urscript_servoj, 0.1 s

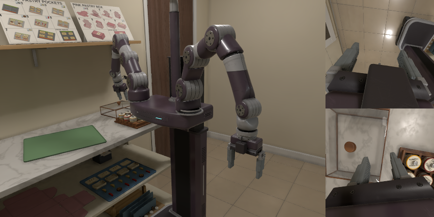R joints 106 40 -3 110 -41 26 -93, -122 -603 140, -33 -13 -93, -39 92 2, 48. L joints 72 22 31 101 0 27 -72, 172 527 96, 0 0 -100, 0 -100 0, 94. Torso joints 767. Base. Camera 885 858 542, -67 -69 -27, -71 71 -4
servoj([1.8430, 0.7019, -0.0599, 1.9285, -0.7168, 0.4501, -1.6193]) # right
rq_move(125) # right
servoj([1.2498, 0.3762, 0.5427, 1.7613, -0.0001, 0.4639, -1.2498]) # left
rq_move(0) # left
set_torso([0.767])
set_base([0.000, 0.000, 0.0000])

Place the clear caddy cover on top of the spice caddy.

servoj([1.8214, 0.8292, -0.1089, 1.7309, -0.5966, 0.5209, -1.8074]) # right
rq_move(120) # right
servoj([1.2497, 0.3753, 0.5433, 1.7622, -0.0008, 0.4620, -1.2490]) # left
set_base([0.000, 0.000, -0.0002])
